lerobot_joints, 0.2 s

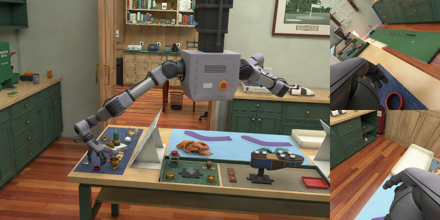R joints 17 64 111 44 -105 117, 480 -572 425, 41 24 -88, -9 -95 -30, 63, tips 15 -7 124, 25 99 126, 5 44 74, -11 40 66, -27 38 59. L joints -17 57 66 85 -93 -152, 143 614 48, 0 0 -100, 57 82 0, 66, tips 15 -6 125, 24 -87 125, 5 -87 125, -11 -40 66, -27 -37 59. Torso joints 589. Base. Camera -1726 700 906, 93 -25 -27, -25 -97 3
{"right_j1.pos": 16.8, "right_j2.pos": 64.4, "right_j3.pos": 110.8, "right_j4.pos": 44.0, "right_j5.pos": -105.0, "right_j6.pos": 117.0, "right_grip.pos": 66, "right_thumb_x.pos": 15.0, "right_thumb_y.pos": -6.5, "right_thumb_z.pos": 124.3, "right_index_x.pos": 25.3, "right_index_y.pos": 99.5, "right_index_z.pos": 126.1, "right_middle_x.pos": 5.0, "right_middle_y.pos": 43.5, "right_middle_z.pos": 74.2, "right_ring_x.pos": -11.3, "right_ring_y.pos": 40.0, "right_ring_z.pos": 65.9, "right_little_x.pos": -27.0, "right_little_y.pos": 37.5, "right_little_z.pos": 59.2, "left_j1.pos": -17.0, "left_j2.pos": 56.7, "left_j3.pos": 65.7, "left_j4.pos": 84.6, "left_j5.pos": -93.3, "left_j6.pos": -152.1, "left_grip.pos": 69, "left_thumb_x.pos": 14.5, "left_thumb_y.pos": -6.2, "left_thumb_z.pos": 124.6, "left_index_x.pos": 24.1, "left_index_y.pos": -86.9, "left_index_z.pos": 125.5, "left_middle_x.pos": 5.0, "left_middle_y.pos": -87.1, "left_middle_z.pos": 125.5, "left_ring_x.pos": -11.3, "left_ring_y.pos": -39.9, "left_ring_z.pos": 65.7, "left_little_x.pos": -27.0, "left_little_y.pos": -37.3, "left_little_z.pos": 59.2, "t1.pos": 589.4, "forward.pos": 0.0, "left.pos": 0.0, "turn_left.pos": 0.0}

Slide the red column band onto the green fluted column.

{"right_j1.pos": 16.8, "right_j2.pos": 64.4, "right_j3.pos": 110.7, "right_j4.pos": 44.0, "right_j5.pos": -105.0, "right_j6.pos": 116.9, "right_grip.pos": 65, "right_thumb_x.pos": 15.3, "right_thumb_y.pos": -6.2, "right_thumb_z.pos": 123.9, "right_index_x.pos": 25.4, "right_index_y.pos": 99.5, "right_index_z.pos": 126.0, "right_middle_x.pos": 5.0, "right_middle_y.pos": 43.3, "right_middle_z.pos": 74.6, "right_ring_x.pos": -11.3, "right_ring_y.pos": 40.0, "right_ring_z.pos": 66.0, "right_little_x.pos": -27.3, "right_little_y.pos": 37.5, "right_little_z.pos": 59.3, "left_j1.pos": -14.1, "left_j2.pos": 54.2, "left_j3.pos": 62.2, "left_j4.pos": 81.1, "left_j5.pos": -94.1, "left_j6.pos": -153.9, "left_grip.pos": 59, "left_thumb_x.pos": 14.5, "left_thumb_y.pos": -11.2, "left_thumb_z.pos": 124.6, "left_index_x.pos": 24.1, "left_index_y.pos": -81.9, "left_index_z.pos": 125.5, "left_middle_x.pos": 5.0, "left_middle_y.pos": -82.1, "left_middle_z.pos": 125.5, "left_ring_x.pos": -11.4, "left_ring_y.pos": -39.8, "left_ring_z.pos": 65.8, "left_little_x.pos": -27.2, "left_little_y.pos": -37.2, "left_little_z.pos": 59.3, "t1.pos": 589.3, "forward.pos": 0.0, "left.pos": 0.0, "turn_left.pos": 0.0}
